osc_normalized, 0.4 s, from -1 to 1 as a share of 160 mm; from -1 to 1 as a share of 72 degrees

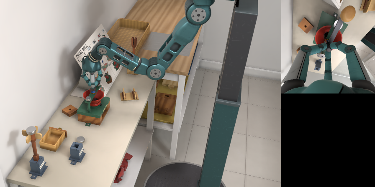R 542 78 190, 0 1 -100, -99 11 0, 12, tips 0 -12 151, 13 7 151, -14 8 151. Base. Camera -31 1494 1229, 18 -79 -58, -97 -25 4

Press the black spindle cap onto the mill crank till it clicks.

[0.000, 0.002, -0.020, 0.000, 0.000, 0.000, 0.43, 0.000, 0.000, 0.000, 0.000, 0.000, 0.000, 0.000, 0.000, 0.000, 0.000, 0.000, 0.000]
